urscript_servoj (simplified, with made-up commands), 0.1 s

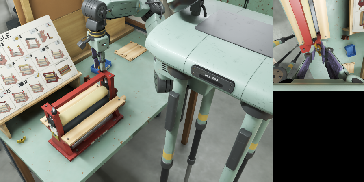R joints 43 109 -52 126 -51 107 19, 485 129 271, 0 -1 -100, 97 -23 0, 17. Torso joints 618. Base. Camera -205 701 928, 48 -56 -67, -76 -65 0
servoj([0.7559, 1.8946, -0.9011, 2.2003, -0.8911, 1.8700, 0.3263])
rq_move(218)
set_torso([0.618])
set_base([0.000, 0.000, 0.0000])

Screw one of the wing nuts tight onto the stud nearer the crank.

rq_move(255)
set_base([0.000, 0.000, 0.0001])
